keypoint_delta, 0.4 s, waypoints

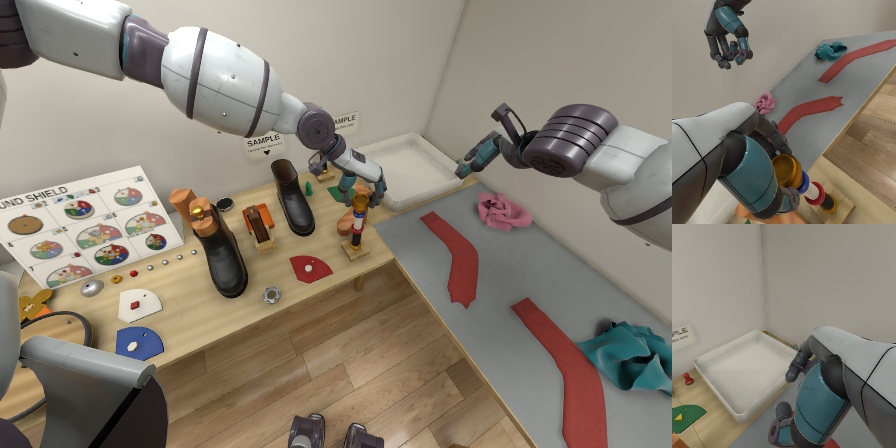R 330 383 499, -37 87 33, 61 -4 79, 18, tips 24 31 133, 25 85 135, 9 55 93. L 70 480 466, 2 100 1, -100 2 -9, 44, tips 21 -25 153, 34 -90 155, 9 -88 154. Base. Camera 1502, 0 78 62, 100 0 0

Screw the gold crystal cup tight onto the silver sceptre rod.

R501501500496500496502499503t500500500i500500500m500500499 L502501500513499514483501483t501483497i499508499m500507498 B500500500
